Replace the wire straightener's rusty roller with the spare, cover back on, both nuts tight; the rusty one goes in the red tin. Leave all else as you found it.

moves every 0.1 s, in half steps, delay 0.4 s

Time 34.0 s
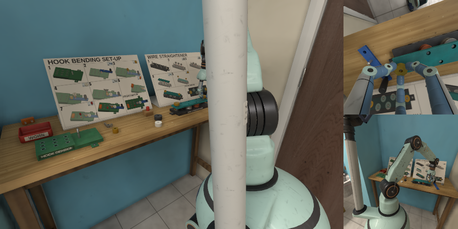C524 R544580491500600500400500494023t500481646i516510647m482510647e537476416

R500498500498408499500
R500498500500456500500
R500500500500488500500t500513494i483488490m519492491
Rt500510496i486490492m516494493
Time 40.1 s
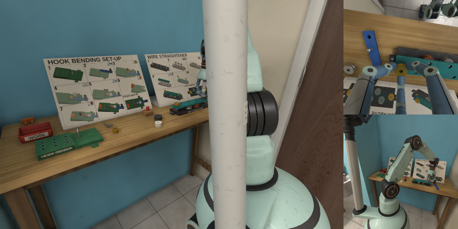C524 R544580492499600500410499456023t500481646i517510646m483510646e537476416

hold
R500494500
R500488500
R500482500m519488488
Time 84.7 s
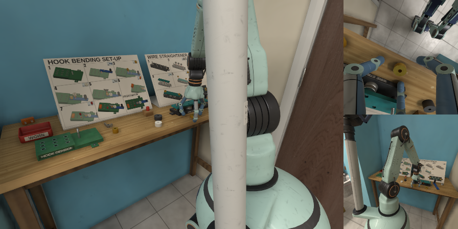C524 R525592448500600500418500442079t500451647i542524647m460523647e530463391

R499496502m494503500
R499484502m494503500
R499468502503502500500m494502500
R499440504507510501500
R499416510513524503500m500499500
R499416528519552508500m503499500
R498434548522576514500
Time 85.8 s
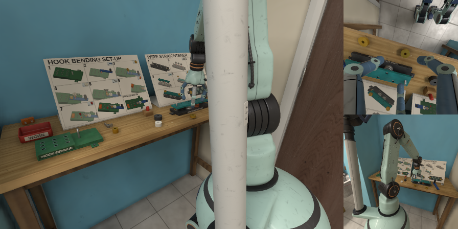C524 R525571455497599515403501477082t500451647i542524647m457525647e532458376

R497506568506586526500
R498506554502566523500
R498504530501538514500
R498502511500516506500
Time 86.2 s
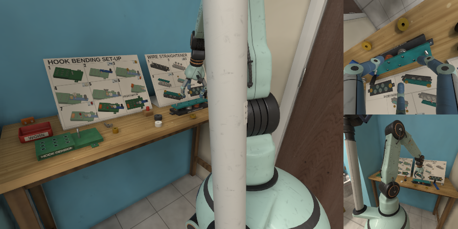C524 R524570471495596528415481550082t500451647i542524647m457525647e532460383

R500500503502504501500
hold
R500500500500500500500
hold
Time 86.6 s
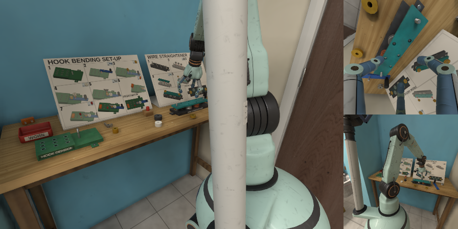C524 R523571479494595530439473574082t500451647i542524647m457525647e531462389

hold
R500506500493500499500t500501500i499499500m501499500
R499512502486502498500t500506499i493496499m507496499
R500518503480502496500t500501500i499500500m501499500
R500522503477502496500
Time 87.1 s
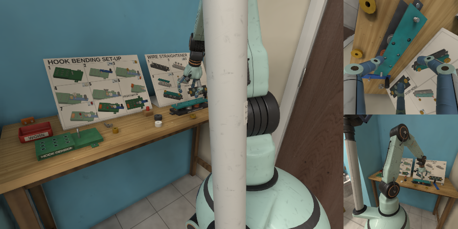C524 R523571479494595530439473574082t500451647i542524647m457525647e531462389

R500524503475500495500t500498500
R499524502475500495500
R499520502480502496500i501500500
R500518500486502498500
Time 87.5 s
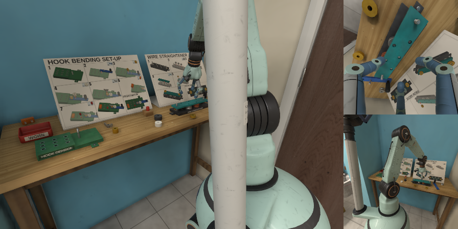C524 R523573479496598521439481577074t500454646i538522646m461523646e531464394

R500520500493500499500
R500526500497500500500
R500526500
R500522500
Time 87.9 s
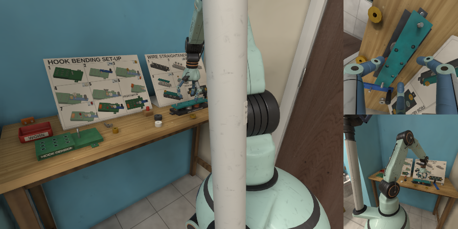C524 R523578479500600504440497580079t500452647i541524647m459524647e530469403

R500518500500500500500
R500514500
R500508500
hold
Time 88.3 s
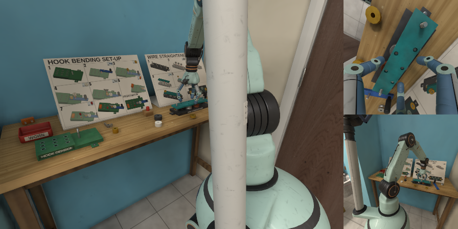C524 R523584479500600500440500580079t500452647i541524647m459524647e529472408

hold
R500500500
hold
hold
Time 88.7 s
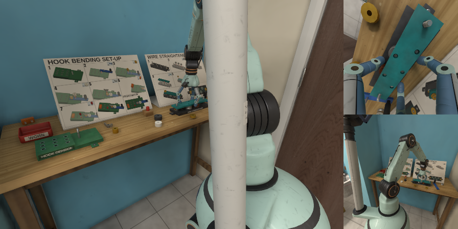C524 R523586479500600500440500580079t500452647i541524647m459524647e529472409

Rt500505500i496497500m504498500
hold
Rt500505500i496498500m504498500
Rt500505500i496498500m504498500
Rt500505500i496498500m504498500
Rt500499500i496498500m504497500
Rt500499500i501500500m504497500
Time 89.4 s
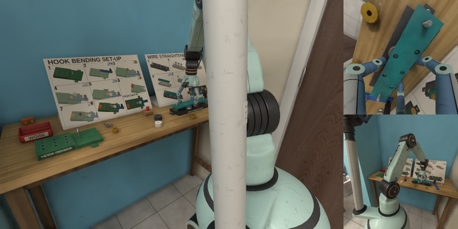C524 R523586479500600500440500580070t500457647i537521647m463522647e529472409

Ri501500500m504497500
Rm504497500
Rm504497500
Rm504496500
Ri499500500m501499500
Rt500505499i495497499m505496498
Rt500508499i491494498m509494497
Rt500510498i489493497m511492496
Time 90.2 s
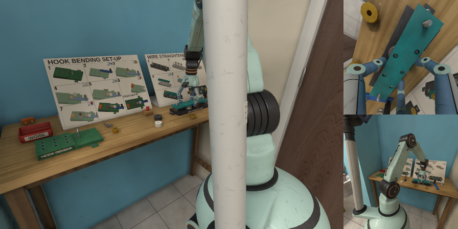C524 R523586479500600500440500580065t500457647i535521647m469519647e529472409

Rt500510498
R500496500t500512497i493494498m507491497
R500488500t500512498i496493499
R500480500t500511498m505491498
R500472500
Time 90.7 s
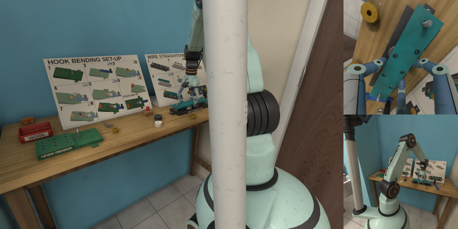C524 R523586479500600500440500580056t500458647i529519645m474519646e529472409

R500466500i497493499m504490498
R500466500
R510472485
R528476461i498493498m503490498
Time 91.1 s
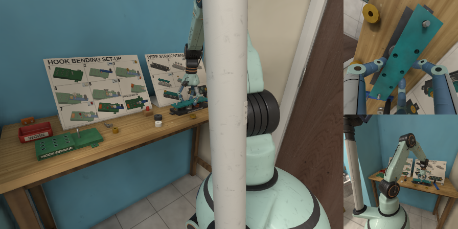C524 R523583479500600500440500580055t500458647i528518646m475518645e529471407

R542482441500498500500
R552492434
R546512440498498499500i499493499
R535534453
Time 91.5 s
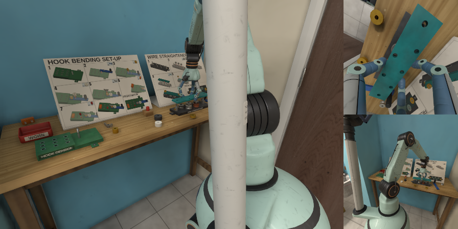C524 R524577478500600500440500580055t500458647i527518646m475518646e530469404

R523546470
R510546485i500493499m502490498
R503534497
R500516500
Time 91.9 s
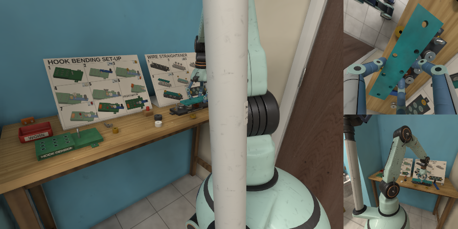C524 R535578463500600501439499579055t500457647i528517645m474517646e533463393

R500504500
hold
hold
hold
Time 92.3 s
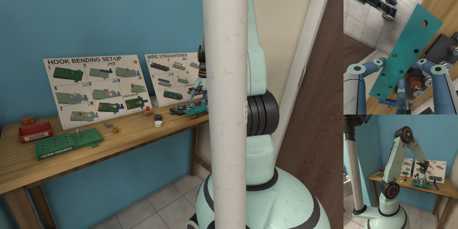C524 R537586461500600500439500579055t500457647i528517646m474517646e533465397

R499508502500498500500
R496516502
R497516503500498500500
R499510502
R500506500
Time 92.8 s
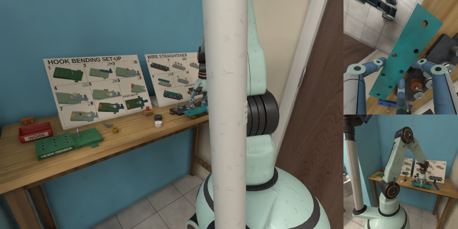C524 R537587461500600500438500579055t500457647i528517646m474517646e533465397

hold
hold
hold
hold
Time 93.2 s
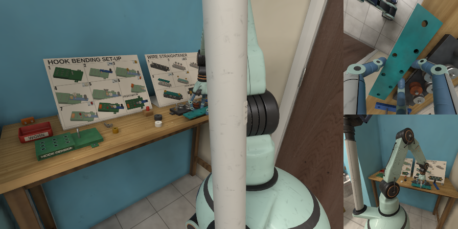C524 R537590461500600500438500578055t500457647i528517646m474517646e533466399

Rt500507499i500496500m501495499
Rt500499500i500499500m501500500
Rt500498500i502501500m498501500
Rt500496500i504502500m496502500
Rt500491499i514507500m484507500
Rt500491499i515508500m482508500
Rt500497500i511505501m488506501
Rt500502500i504502500m495502500
Ri501500500m499500500
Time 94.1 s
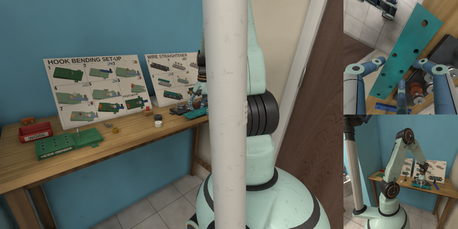C524 R537590461500600500438500578062t500453647i531519646m471519646e533466399

Rt500502500
R500494500
R500482500
R500460500503496500500
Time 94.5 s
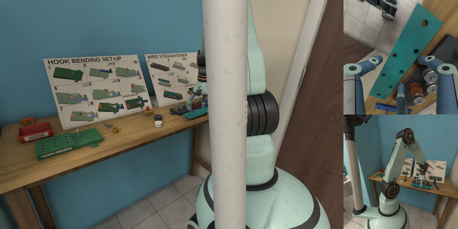C524 R537590461500600500438500578085t500449646i543525646m457525646e533466399

R499438502506492500500
R497428510508476499500
R495432522514452499500
R494452532517430496500
R493480539516416490500
